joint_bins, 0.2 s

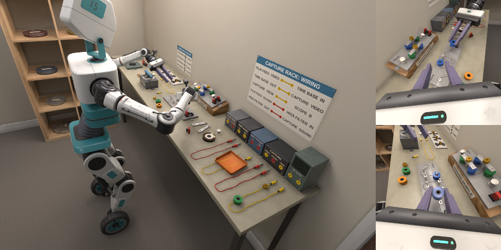R joints 68 48 -70 95 -80 49 -32, 566 -81 96, 30 72 -63, 92 -39 0, 36. L joints 48 50 -34 105 89 -64 157, 551 139 163, 41 -71 -58, -87 -50 0, 45. Torso joints 351. Base. Camera -90 -1221 818, 43 70 -57, 87 -48 7

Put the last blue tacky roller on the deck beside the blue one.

130 107 130 112 140 143 103 0 128 128 128 128 128 128 128 89 128 128 128 128
